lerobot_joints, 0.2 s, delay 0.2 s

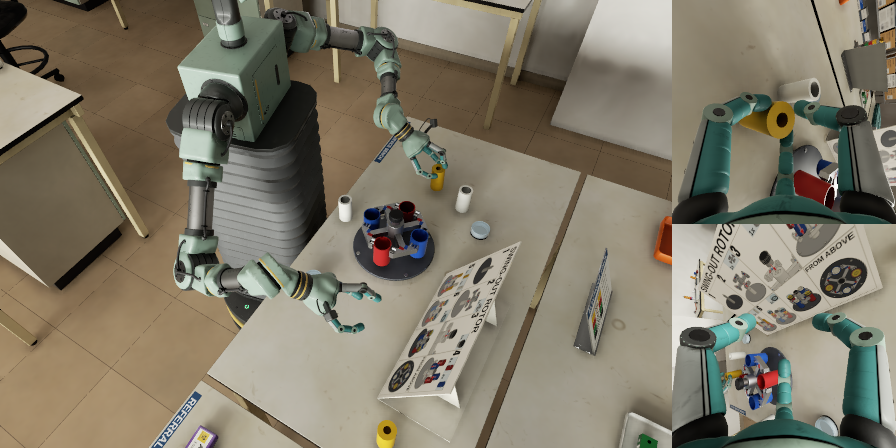R joints 3 46 27 109 -138 87 -45, 505 -469 230, 78 25 -57, -54 -18 -82, 72, tips 0 -44 147, 38 22 146, -38 23 146. L joints 64 41 -98 112 26 -71 -74, 583 147 106, 78 -16 -60, 59 -12 80, 35, tips 0 21 143, 25 -10 145, -26 -11 145. Torso joints 443. Base. Camera 644 -963 1159, -23 59 -78, 95 31 -4
{"right_j1.pos": 3.2, "right_j2.pos": 45.6, "right_j3.pos": 26.6, "right_j4.pos": 109.0, "right_j5.pos": -137.6, "right_j6.pos": 86.7, "right_j7.pos": -44.6, "right_grip.pos": 51, "right_thumb_x.pos": 0.0, "right_thumb_y.pos": -43.8, "right_thumb_z.pos": 146.7, "right_index_x.pos": 38.3, "right_index_y.pos": 22.1, "right_index_z.pos": 146.5, "right_middle_x.pos": -38.3, "right_middle_y.pos": 22.5, "right_middle_z.pos": 146.4, "left_j1.pos": 64.0, "left_j2.pos": 41.3, "left_j3.pos": -97.7, "left_j4.pos": 111.7, "left_j5.pos": 25.6, "left_j6.pos": -71.0, "left_j7.pos": -73.7, "left_grip.pos": 25, "left_thumb_x.pos": 0.0, "left_thumb_y.pos": 21.3, "left_thumb_z.pos": 143.4, "left_index_x.pos": 24.9, "left_index_y.pos": -10.3, "left_index_z.pos": 145.4, "left_middle_x.pos": -26.0, "left_middle_y.pos": -11.0, "left_middle_z.pos": 145.4, "t1.pos": 442.5, "forward.pos": 0.0, "left.pos": 0.0, "turn_left.pos": 0.0}

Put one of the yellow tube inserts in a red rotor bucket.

{"right_j1.pos": 3.1, "right_j2.pos": 45.5, "right_j3.pos": 26.6, "right_j4.pos": 108.9, "right_j5.pos": -137.6, "right_j6.pos": 86.6, "right_j7.pos": -44.8, "right_grip.pos": 51, "right_thumb_x.pos": 0.0, "right_thumb_y.pos": -43.4, "right_thumb_z.pos": 146.8, "right_index_x.pos": 38.1, "right_index_y.pos": 22.1, "right_index_z.pos": 146.6, "right_middle_x.pos": -38.0, "right_middle_y.pos": 22.3, "right_middle_z.pos": 146.3, "left_j1.pos": 76.6, "left_j2.pos": 43.4, "left_j3.pos": -97.2, "left_j4.pos": 121.2, "left_j5.pos": 41.7, "left_j6.pos": -75.4, "left_j7.pos": -78.0, "left_grip.pos": 14, "left_thumb_x.pos": 0.0, "left_thumb_y.pos": 21.4, "left_thumb_z.pos": 143.3, "left_index_x.pos": 13.4, "left_index_y.pos": -8.1, "left_index_z.pos": 141.7, "left_middle_x.pos": -15.8, "left_middle_y.pos": -9.1, "left_middle_z.pos": 141.7, "t1.pos": 444.0, "forward.pos": -0.1, "left.pos": 0.2, "turn_left.pos": 0.0}
